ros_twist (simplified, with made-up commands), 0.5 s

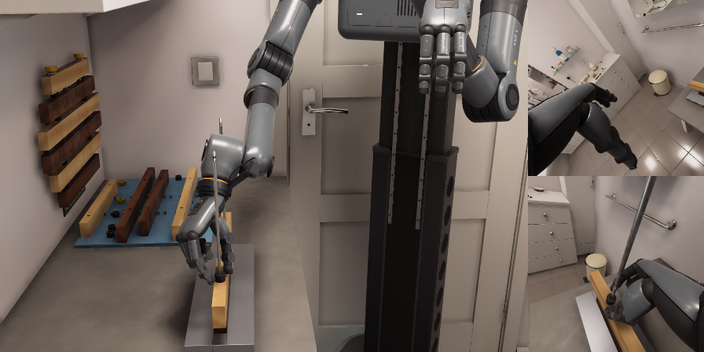R 699 -84 126, 6 40 -91, 96 -27 -6, 16, tips 17 24 124, 25 69 125, 6 44 71, -13 40 63. L 509 216 464, 0 0 -100, -94 -33 0, 96, tips 17 13 122, 29 -106 123, 6 -107 125, -18 -107 121. Camera 1424 490 627, -79 -51 -33, -54 84 -2

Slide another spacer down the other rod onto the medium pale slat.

right_twist: {linear: {x: -0.014, y: -0.034, z: 0.095}, angular: {x: 0.00, y: 0.00, z: -0.07}}
right_gripper: {position: 0.016}
right_thumb: {thumb_x: 0.000, thumb_y: 0.000, thumb_z: 0.000}
right_index: {index_x: 0.000, index_y: 0.000, index_z: 0.000}
right_middle: {middle_x: 0.000, middle_y: 0.000, middle_z: 0.003}
right_ring: {ring_x: 0.000, ring_y: -0.001, ring_z: 0.003}
left_twist: {linear: {x: 0.000, y: 0.000, z: 0.000}, angular: {x: 0.00, y: 0.00, z: 0.00}}
left_gripper: {position: 0.096}
left_thumb: {thumb_x: 0.000, thumb_y: 0.000, thumb_z: 0.000}
left_index: {index_x: 0.000, index_y: 0.000, index_z: 0.000}
left_middle: {middle_x: 0.000, middle_y: 0.000, middle_z: 0.000}
left_ring: {ring_x: 0.000, ring_y: 0.000, ring_z: 0.000}
